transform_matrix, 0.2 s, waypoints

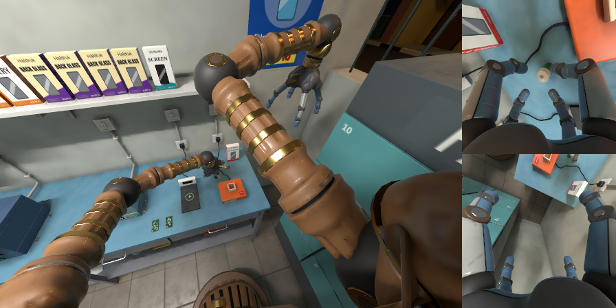R 659 -467 615, 9 4 -99, 93 -37 7, 195, tips 0 -110 179, 109 0 179, 0 109 179, -109 0 179. L 807 -96 89, 37 -17 -91, -89 -37 -29, 70, tips 0 45 179, 45 0 179, 0 -45 179, -45 0 179. Camera 118 -23 980, 66 -19 -72, -27 -96 0
right matrix: 0.364 0.927 0.092 0.659 0.929 -0.369 0.041 -0.467 0.072 0.070 -0.995 0.615; gripper: 0.195; thumb: 0.000 -0.110 0.179; index: 0.109 0.000 0.179; middle: 0.000 0.109 0.179; ring: -0.109 0.000 0.179
left matrix: 0.287 -0.885 0.366 0.807 -0.914 -0.368 -0.172 -0.096 0.286 -0.285 -0.915 0.089; gripper: 0.070; thumb: 0.000 0.045 0.179; index: 0.045 0.000 0.179; middle: 0.000 -0.045 0.179; ring: -0.045 0.000 0.179

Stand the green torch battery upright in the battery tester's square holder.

right matrix: 0.364 0.927 0.092 0.660 0.929 -0.369 0.041 -0.467 0.072 0.071 -0.995 0.615
left matrix: 0.286 -0.884 0.369 0.809 -0.914 -0.368 -0.172 -0.096 0.288 -0.288 -0.913 0.068; gripper: 0.061; thumb: 0.000 0.040 0.179; index: 0.040 0.000 0.179; middle: 0.000 -0.040 0.179; ring: -0.040 0.000 0.179
